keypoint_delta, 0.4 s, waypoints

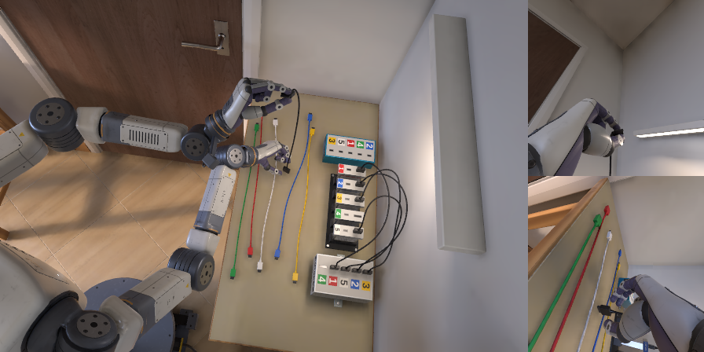R 105 1158 546, 64 71 -28, 46 -6 89, 31, tips 16 23 124, 23 69 125, 7 69 126, -10 40 67, -21 39 60. L 73 704 493, 99 -1 13, 6 90 -44, 0, tips 16 -40 124, 16 -60 125, 7 -45 62, -10 -43 56, -22 -42 51. Base. Camera 2000, 4 91 40, 100 -4 0

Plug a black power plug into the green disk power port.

R496491503499502502491507496t499501500i500500500m500500500r500500500l501500500 L500500500t501492497i501508497m500500500r500501500l501501501 B500500500
